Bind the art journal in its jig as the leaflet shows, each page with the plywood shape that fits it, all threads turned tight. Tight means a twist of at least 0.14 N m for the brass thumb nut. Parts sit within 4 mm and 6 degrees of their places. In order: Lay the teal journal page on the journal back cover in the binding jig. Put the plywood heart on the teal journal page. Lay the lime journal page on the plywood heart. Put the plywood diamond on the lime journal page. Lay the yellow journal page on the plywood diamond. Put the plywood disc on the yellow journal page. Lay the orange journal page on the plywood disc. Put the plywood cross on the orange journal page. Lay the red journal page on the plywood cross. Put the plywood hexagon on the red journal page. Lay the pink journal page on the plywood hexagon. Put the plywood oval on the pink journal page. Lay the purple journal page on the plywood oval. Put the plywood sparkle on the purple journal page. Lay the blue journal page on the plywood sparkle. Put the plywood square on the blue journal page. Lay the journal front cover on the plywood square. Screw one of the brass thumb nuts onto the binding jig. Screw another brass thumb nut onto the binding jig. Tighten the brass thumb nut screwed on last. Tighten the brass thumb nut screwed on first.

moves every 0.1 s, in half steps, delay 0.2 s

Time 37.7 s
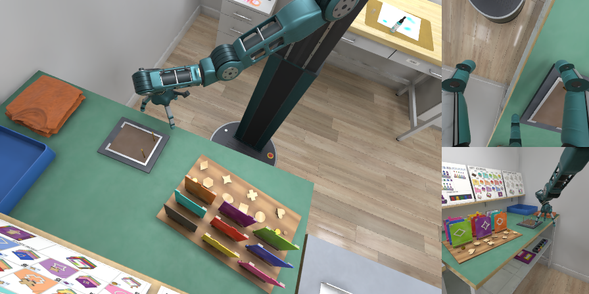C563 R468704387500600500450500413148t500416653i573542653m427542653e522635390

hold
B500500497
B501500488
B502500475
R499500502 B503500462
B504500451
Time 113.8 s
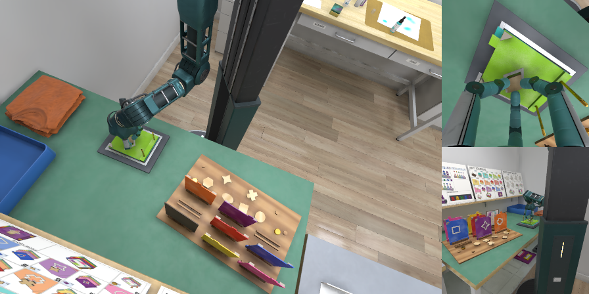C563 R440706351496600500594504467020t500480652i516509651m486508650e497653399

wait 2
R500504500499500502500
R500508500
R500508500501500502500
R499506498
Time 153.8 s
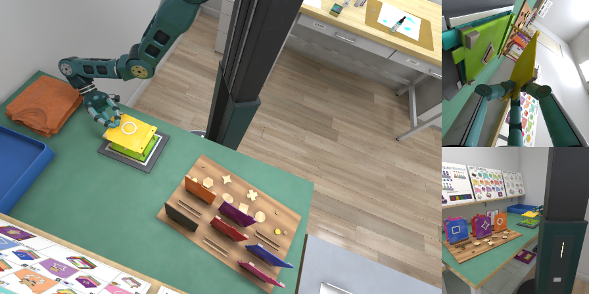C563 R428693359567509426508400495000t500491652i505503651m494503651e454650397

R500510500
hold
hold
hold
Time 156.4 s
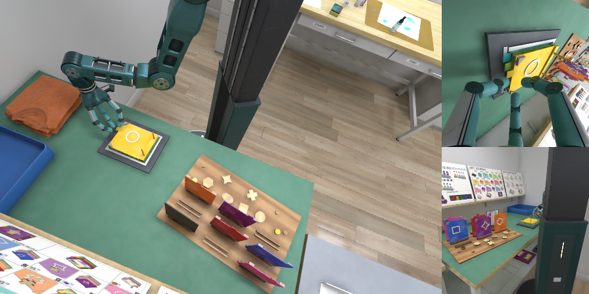C563 R423704365547570446546429447026t500479652i518510652m481511653e470657392

R501456463487528500500t500490500
R510454453484532499500
R526456443484536497500
R545462434485536495500
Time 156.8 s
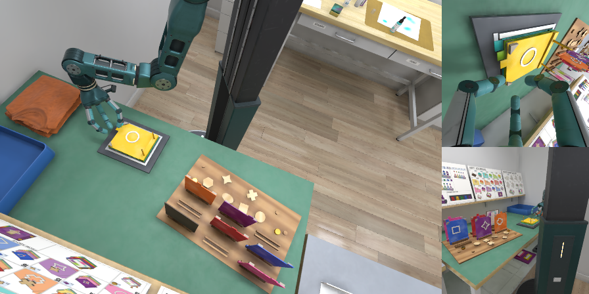C563 R423697358538567436539425446046t500468652i527515652m473516653e473658392

R563466429486534492500
R576470427487532488500
R585470427488530486500
R586470430488530484500
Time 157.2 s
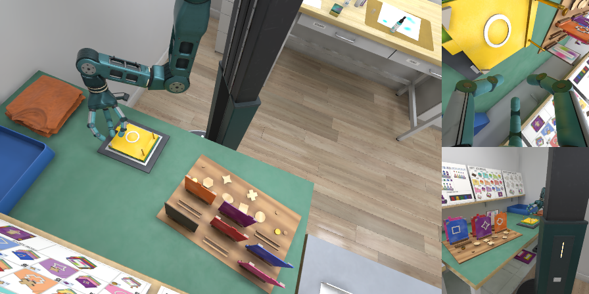C563 R432689344522558422522419446049t500467652i528516652m471516653e488660393

R585468434491528483500
R586464436493526481500
R586462436494524479500
R586460436494524477500
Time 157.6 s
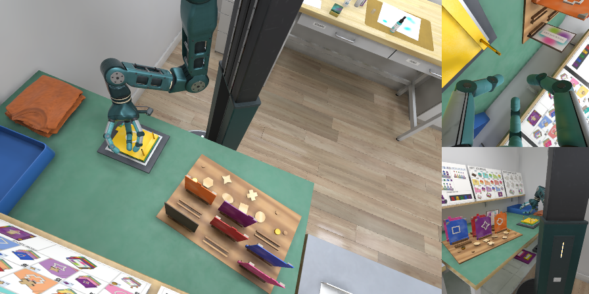C563 R450683330510551415502414448049t500467652i528516652m471516653e501660398

R587458439497524476500
R589458441499522477500
R590458444501522477500
R592460444501522477500
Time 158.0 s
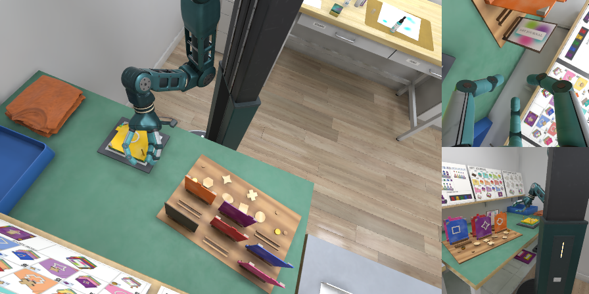C563 R468674317502548413479415452049t500467652i528516652m471516653e501659404

R597462448503522476500
R602466453504522474500
R604474458506522475500
R609482464509522476500
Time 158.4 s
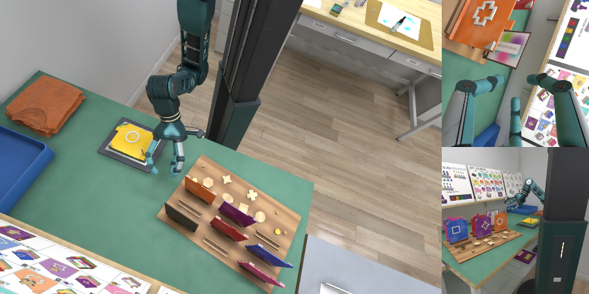C563 R487666306495550414458421456049t500467652i528516652m471516653e495660400

R612490469513522477500
R613500471516522476500
R614510474519522479500
R614516476523524480500
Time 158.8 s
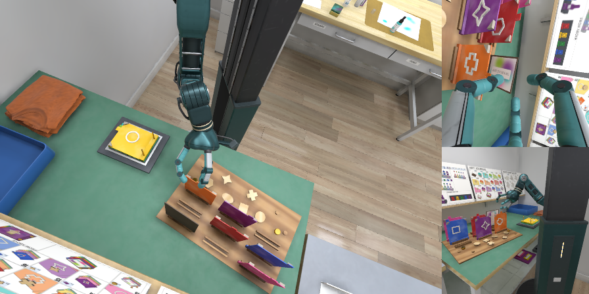C563 R509663300490558419438432459049t500467652i528516652m471516653e495660387

R613520478524524482500
R609526477526522483500
R605530477526522483500
R599534478526524483500
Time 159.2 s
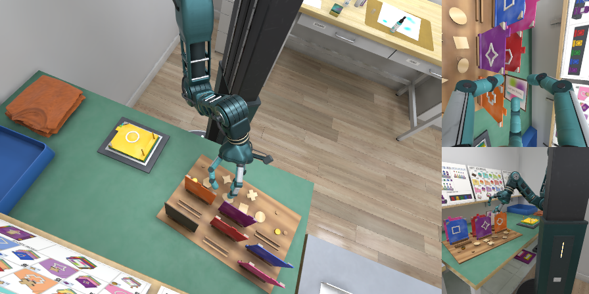C563 R532667295485571431423448462049t500467652i528516652m471516653e505657373

R592536478526524483500
R584540477528522483500
R571544478528522483500
R561548479526522483500
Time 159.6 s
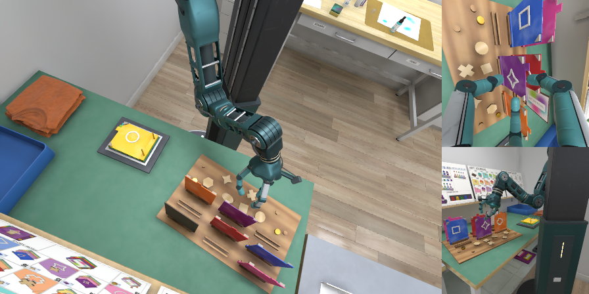C563 R552675291484584449412464468049t500467652i528516652m471516653e515651362

R550550480526524483500
R540554479527524481500
R528556477527524481500
R517558478526524483500
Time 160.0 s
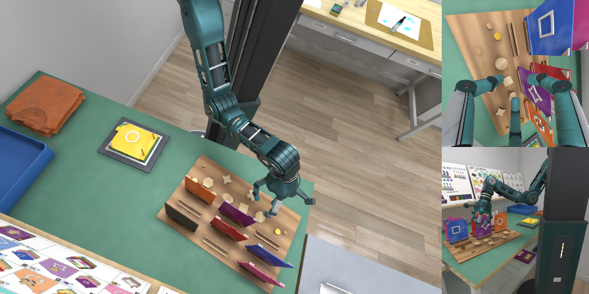C563 R565685288486594469405479478049t500467652i528516652m471516653e521645354

R506558479524524484500
R498558480524524484500
R492550485521524485500
R491536489516520490500
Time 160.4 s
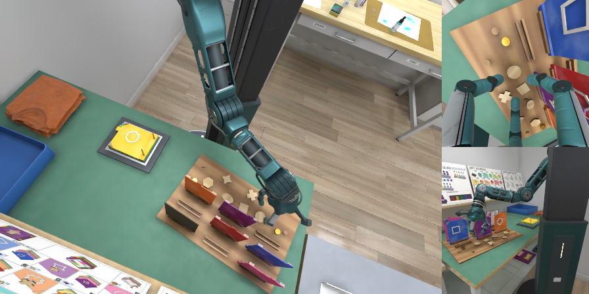C563 R568698285494599489401493493049t500467652i528516652m471516653e521640346

R493522496508512494500
R496510499503504497500
R500504500501502498500
hold
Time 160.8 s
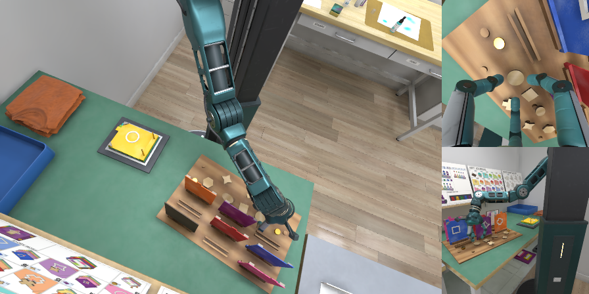C563 R567704283499600500400499504049t500467652i528516652m471516653e520638343

hold
hold
hold
R499520502500498500500
R499538502t500503500i498499500m503498500
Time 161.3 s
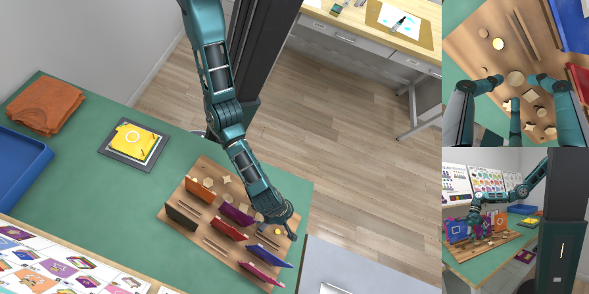C563 R567705283500600500400500505049t500467652i528516652m471516653e520638343

R499540502t500505500i496498500m505497500
R500528500t500505500
R500516500t500505500i496498500m505497500
R500506500t500505500i496498500m505497500
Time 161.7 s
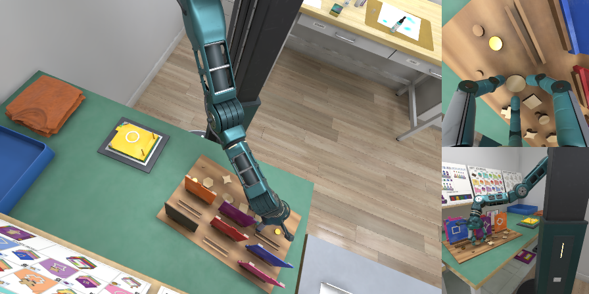C563 R567712284500600500400500504041t500472652i525514652m475514653e521636341

Rt500505500i496498500m505497500
Rt500501499i498499499m503498498
Rt500504498i494497498m507496497
Rt500505497i493496497m507496496
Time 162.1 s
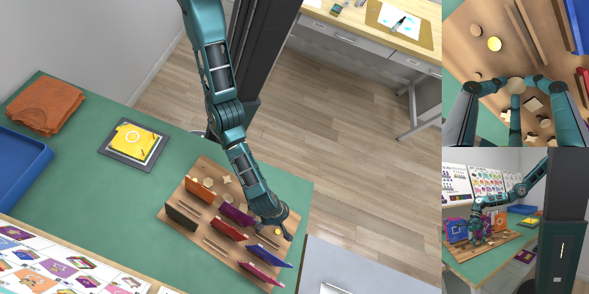C563 R567712284500600500400500504035t500475653i523513653m478513653e521636341

Rt500505498
Rt500504499m505497498
Ri495497498m505497498
Rt500503500i494497498m506496498
